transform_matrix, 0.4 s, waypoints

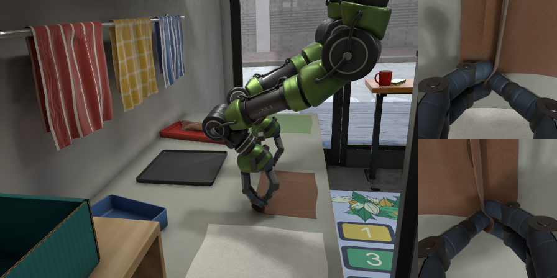R 332 -126 40, -13 0 -99, 99 1 -13, 0, tips 0 -6 146, 12 4 147, -12 5 148. L 335 129 40, -13 -1 -99, -99 -1 13, 0, tips 0 9 145, 12 -3 147, -12 -2 146. Base. Camera 240 981 515, 24 -91 -33, -97 -24 -6
right matrix: -0.006 0.991 -0.134 0.332 1.000 0.006 0.001 -0.126 0.002 -0.134 -0.991 0.040; gripper: 0.000; thumb: 0.000 -0.006 0.146; index: 0.012 0.004 0.147; middle: -0.012 0.005 0.148
left matrix: 0.008 -0.991 -0.133 0.335 -1.000 -0.007 -0.009 0.129 0.008 0.133 -0.991 0.040; gripper: 0.000; thumb: 0.000 0.009 0.145; index: 0.012 -0.003 0.147; middle: -0.012 -0.002 0.146
base: 0.000 0.000 0.000

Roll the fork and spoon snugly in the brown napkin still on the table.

right matrix: -0.006 0.991 -0.135 0.323 1.000 0.006 -0.002 -0.127 -0.001 -0.135 -0.991 0.035; thumb: 0.000 0.010 0.139; index: 0.012 -0.007 0.142; middle: -0.012 -0.008 0.142
left matrix: 0.007 -0.991 -0.133 0.325 -1.000 -0.006 -0.006 0.130 0.005 0.133 -0.991 0.035; thumb: 0.000 -0.004 0.139; index: 0.012 0.007 0.142; middle: -0.012 0.006 0.142
